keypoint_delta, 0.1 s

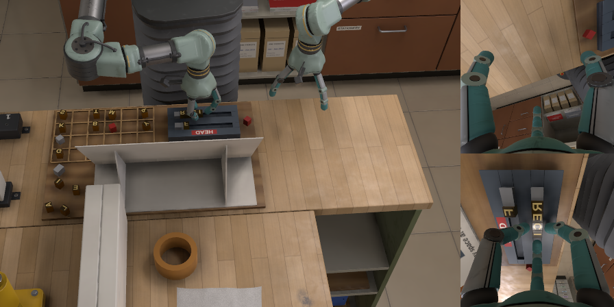R -55 1312 1189, 0 100 -1, 42 0 91, 30, tips 0 -23 147, 20 11 147, -19 11 146. L 225 1224 1195, 0 100 0, -98 0 -19, 142, tips 0 82 147, 71 -41 147, -71 -41 147. Base. Camera 2214, 2 78 62, 100 -2 0

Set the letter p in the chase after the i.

R485482501504500499497500502t500500500i500500500m500500501 L500500500 B500500500
